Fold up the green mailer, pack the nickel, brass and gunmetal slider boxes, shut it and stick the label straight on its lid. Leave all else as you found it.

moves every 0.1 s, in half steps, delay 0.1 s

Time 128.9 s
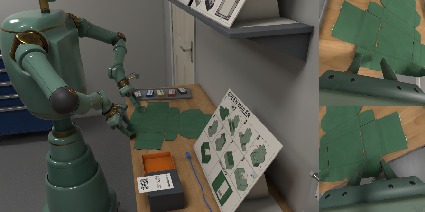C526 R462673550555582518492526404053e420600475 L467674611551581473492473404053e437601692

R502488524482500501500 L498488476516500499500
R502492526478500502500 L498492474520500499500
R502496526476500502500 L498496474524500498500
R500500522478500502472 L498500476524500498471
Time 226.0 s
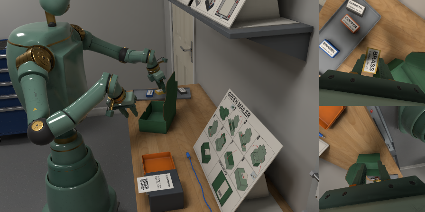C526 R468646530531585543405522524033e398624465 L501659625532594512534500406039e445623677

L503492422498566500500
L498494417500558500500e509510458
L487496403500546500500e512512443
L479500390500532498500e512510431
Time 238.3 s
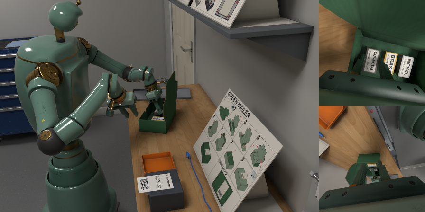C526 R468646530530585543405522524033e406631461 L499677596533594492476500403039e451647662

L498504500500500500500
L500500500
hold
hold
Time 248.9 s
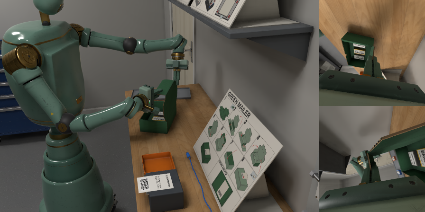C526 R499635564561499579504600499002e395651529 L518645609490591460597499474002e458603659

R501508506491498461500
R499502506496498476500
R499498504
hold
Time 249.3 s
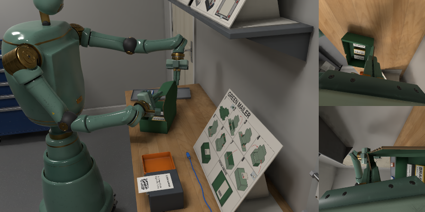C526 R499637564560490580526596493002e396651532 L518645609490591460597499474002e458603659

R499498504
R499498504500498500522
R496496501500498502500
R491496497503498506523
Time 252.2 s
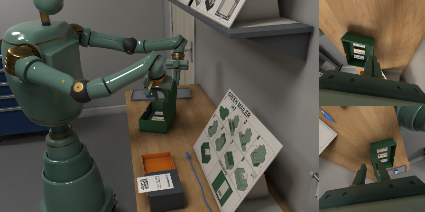C526 R500633538511591541403500526033e426606507 L518645609489591459597500475002e458603659

R505528519500500500494
R508540525
R508542523500500500491
R503536520
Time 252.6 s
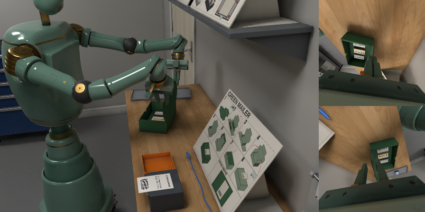C526 R502639541511591541403500526027e426608509 L518645609489591459597500475002e458603659

R502526512
R501512506
hold
hold
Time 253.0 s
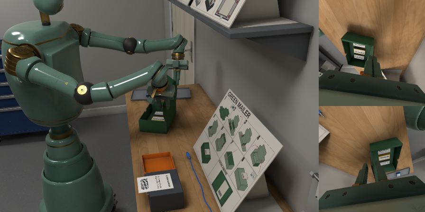C526 R503645544511591541403500526024e426610512 L518645609489591459597500475002e458603659

R498498500500500500476
hold
hold
hold
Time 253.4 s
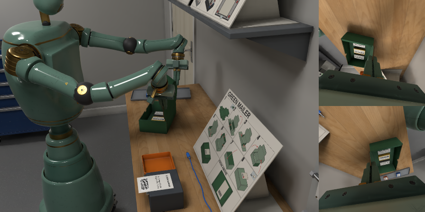C526 R502645544511591541403500526002e426611512 L518645609489591459597500475002e458603659

hold
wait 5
R494498503500512500500 L499498504500488500500
R489498504500526500500 L497498509500476500500
R485498507500538500500 L491500508500464498500
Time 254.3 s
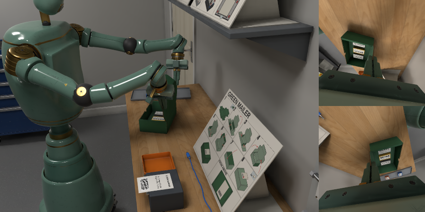C526 R502645544515591540406501535002e424613510 L518645609493591459599500483002e457605662

R485500505500546502500 L485500507500452500500
R483500507500554502500 L480500503500444500500
R483500509498560502500e477526484 L480500501500442500500
R482500511498560500500e480524491 L480500499498440498500
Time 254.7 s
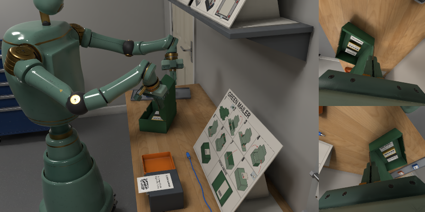C526 R499644546530590531426501568002e419619505 L515645610510591459598499522002e453611674

R484502513498560498500 L477502496497440496500e480524534
R484504515499560496500 L477502494497440494500
R483504517499560494500 L476502492495440495500
R483504519499560492500 L476504492495440493500
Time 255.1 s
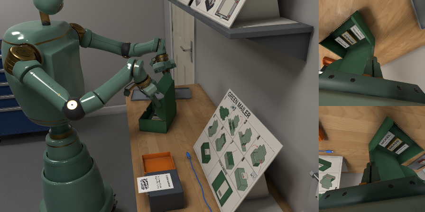C526 R495645550545588514463503593002e416623504 L510646608531589466578497563002e449616681

R485506521500560490500 L476506490492440489500
R488508522502558486500 L476508490490442488500
R488510522503554481500e497532539 L478510490487446486500
R485512521502548479500 L478512490487452484500
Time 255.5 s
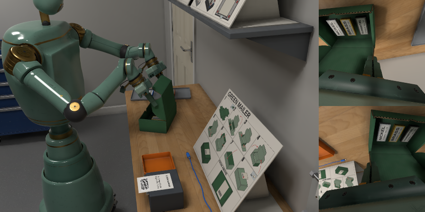C526 R493646553555583496502504600002e415627507 L506647606550583476548496588002e447619682

R483516519501540473500 L476516492484460480500
R480522516498528466500 L475522496483472471500
R476528514495516460500 L472526501483484462500
R473534511492508457500 L472530503485492458500
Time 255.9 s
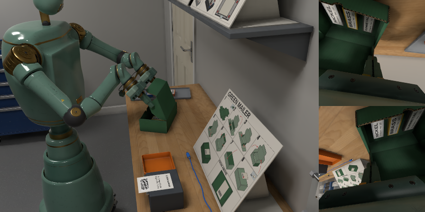C526 R488650557573564478530498595002e409637513 L500651605574564482522502598002e439630683

R475536506490502455500e463522476 L474534504486498456500
R479540506488500455500e470514479 L476536504488500455500
R482538503489500457500e474514490 L480536503489500457500
R486534502490500465500e479514498 L486530502490500463500
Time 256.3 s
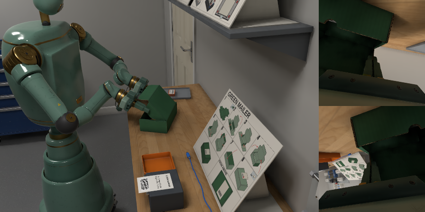C526 R484656559589537473530496595002e403640509 L496657606590538479521504598002e430637687

R490528502491500473500 L490524502493502473500
R494518501496500487500 L494512501498500486500
L498504500499500496500
hold
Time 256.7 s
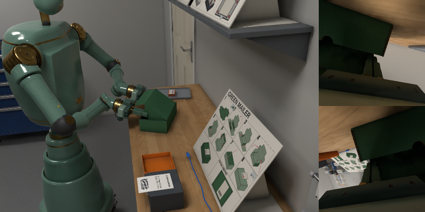C526 R483660559594520472529495596002e400643509 L494661607595520477522504597002e424641688

hold
L500498502506504501516
L497498505508506499500
L479494508506504499500
L459490511e487496520
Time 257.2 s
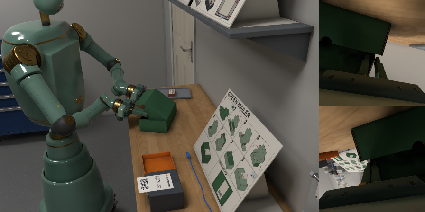C526 R482660559594520472529495596002e400643509 L494661607595520475525501597018e424640691

L451486513e483498521
L456486514500502502500
L477488522505504503500
L503488528509510507503
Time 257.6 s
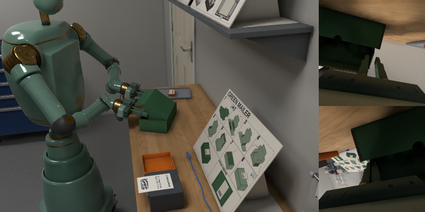C526 R482660559594520472529495596002e400642510 L485659610594521474526500597018e421639694

L518482535517520513500
L521474537524530520511
L515466526533540527500
L510464508538546530509
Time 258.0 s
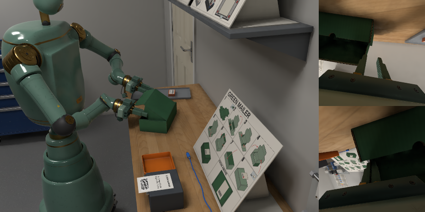C526 R482660559594520472529495596002e400642509 L487654617585537463543490590029e426621709

L508462497540550532500
L507460493540550534510
L507458491541550536500
L506458487541550536506
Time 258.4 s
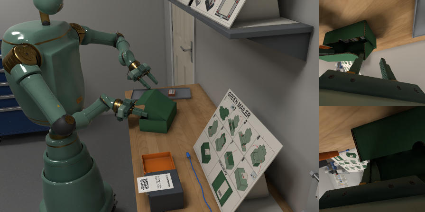C526 R482660559594520472529495596002e400643510 L489646617557567453575481564048e436600710

L504464479541552536500
L501472469541552536503
L497484450542552533500
L493498434542550533500
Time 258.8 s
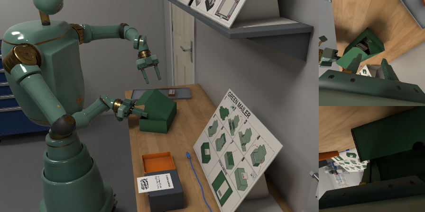C526 R482660559594520472529495596002e400643510 L490640613525588459594488531057e446590701

R500504500 L491506424542550533500
L489508423542550533503
L489512427538546530500
L491518435530538523500
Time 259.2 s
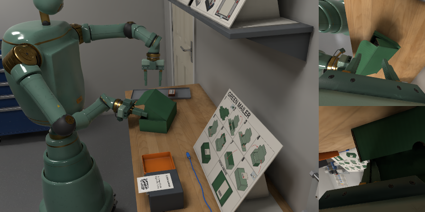C526 R482660559594520472529495595002e400643510 L488641598489598486599510493060e459584669

L491530451521524515500
L492538467512512508500
L495536483505506503500
L497526492
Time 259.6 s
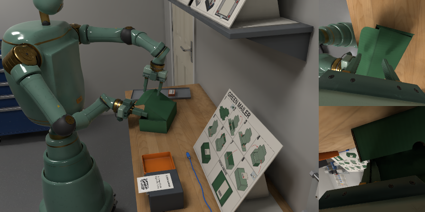C526 R482660559594520472529495596002e400643510 L486647586475597506593526476060e459586642

L500512498
L500504500500498498500
hold
hold
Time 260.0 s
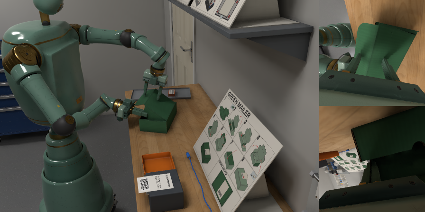C526 R482660559594520472529495596002e400643510 L486650585475597507593526475060e458589640

R500504498495496505516
R496502499491492506500
R480494503
R461490509
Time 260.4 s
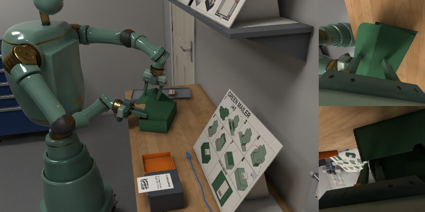C526 R482660559594520474526499596018e400642508 L486650585475597506593526475060e458588641

R451488513
R455486510e483512497
R471488495496496503500
R488490476493490507500
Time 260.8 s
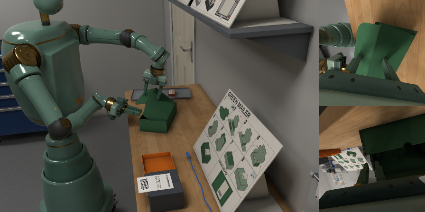C526 R472658561595521475525500597018e395644506 L486650585475597506593526475060e459589641

R502488455489482516500
R511486445484474525494
R524488453479464532500e519404409 L498502500500500498500
R536494463476456539496e529388420 L498504500499500496500
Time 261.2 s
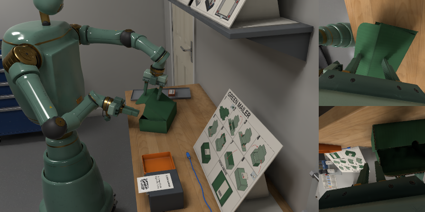C526 R473655552594533488509513599012e397630489 L486650585475597506593526475060e459589641

R544496470475454541500e530386438 L498504500499500496500
R546496474475454543500e531388456 L498504500499500496500
R548494475475452543500 L496504501499500496500
R548494475475452543493 L496506501499500496500
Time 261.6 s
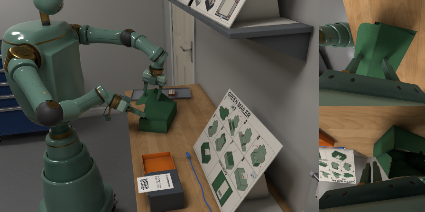C526 R482654546581559509469528591007e404607479 L486651585478597506594522475060e459588643

R552496483475452543500
R557500492473452543500
R564506507473450543500
R567512523475452543500
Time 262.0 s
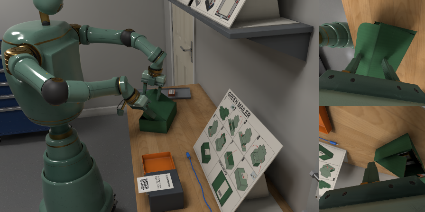C526 R493655543557580518436530570000e413593483 L485651585480598506595521475060e459589643

R558514532478458536500
R551516534481464530500
R542518529484470525500
R528520530489478518500
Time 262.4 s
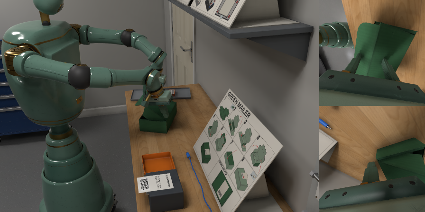C526 R507658550524596516409517539000e432592514 L486651585480598506595521475060e459589643

R517524527492486512500
R517524526493490507500
R513524526493492505500
R500534533494494503500
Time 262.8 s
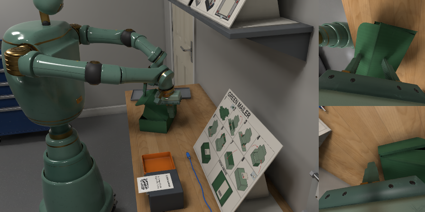C526 R512663555514598513404510528000e435597536 L486651585480598506595521475060e459589643

R490542534e495528576
R490536524498500500500e491522554
R490524514e497514531
R497510505e498506514
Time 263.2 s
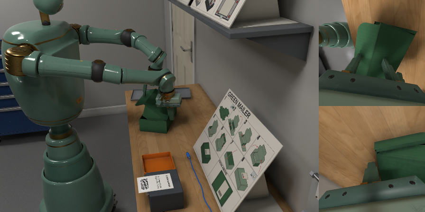C526 R511670561512599512404509526000e434600547 L486651585480598506595521475060e459589643

Re499502506
hold
hold
hold
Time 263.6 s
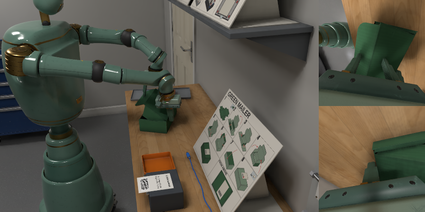C526 R510671562512599511404509526000e433601549 L486651585480598506595521475060e459589643

hold
hold
hold
R500500498
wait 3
L500504502495500485495
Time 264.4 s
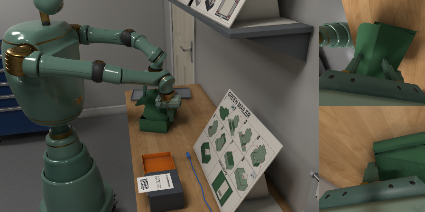C526 R510672562512599511404509526000e433601548 L486651585480598506595521475060e459589643

L502508502491500471490e508490545
L504510501490500467500
R498498500 L506510499492500467493
L508508497490500467500
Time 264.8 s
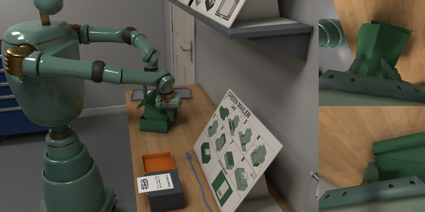C526 R510672562512599511404509526000e433601548 L486653586496600501597504474051e460587650

L508506497491500469493
L506504497491500471500
L508504499493500473493
L508504499494500475500
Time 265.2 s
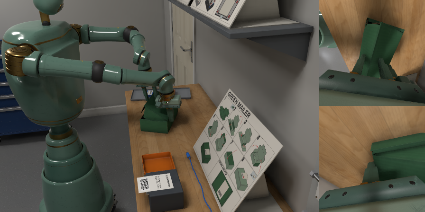C526 R510672561512599511404509526000e433601548 L487654585519598495595480475038e460587657

L508506499494500479500
L506504497496500487500
hold
hold
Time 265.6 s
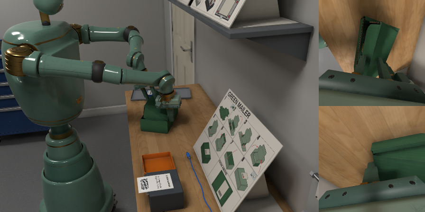C526 R510671561512599511404509526000e433601548 L488654585534594491590465475032e460588660

L500516502497498482500
L494530503493498469500
L492536503490500465500
L492532503491500469510
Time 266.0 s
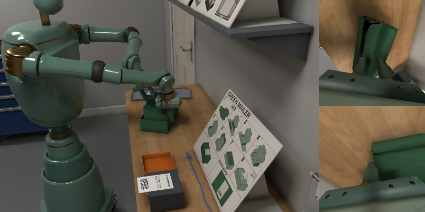C526 R510671561512599511404509526000e433601548 L487657585544589489586455477032e460590661

L490520504496500490500
L490508504504498513510
L490504504508498525500
L486500502509500527514
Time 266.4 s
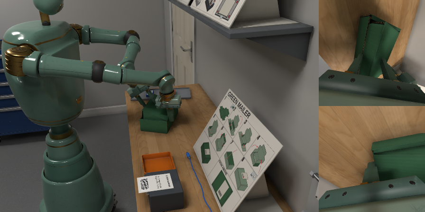C526 R510672562512599511404509526000e433601548 L485662586548587488584450478052e460593662

L483502505507500531500
L483502505508500533500
L483512505509500529500
L484522503506500521500
